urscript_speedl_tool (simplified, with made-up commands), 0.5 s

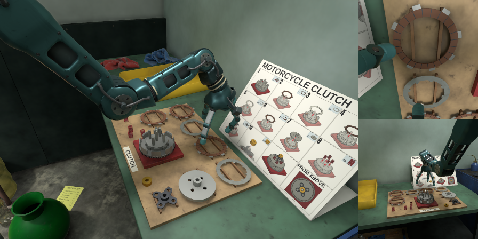R 131 450 620, -1 100 -1, -99 -1 11, 121, tips 0 -38 152, 73 42 153, -73 42 153. Base. Camera 546, 1 56 83, 100 -1 0

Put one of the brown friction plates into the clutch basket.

speedl(in_tool([0.015, -0.045, 0.068, -0.01, -0.01, 0.01]), a=5)
rq_move(46)
set_thumb([0.000, 0.000, 0.000])
set_index([0.000, 0.000, 0.000])
set_middle([0.000, 0.000, 0.000])
set_base([0.000, 0.000, 0.000])
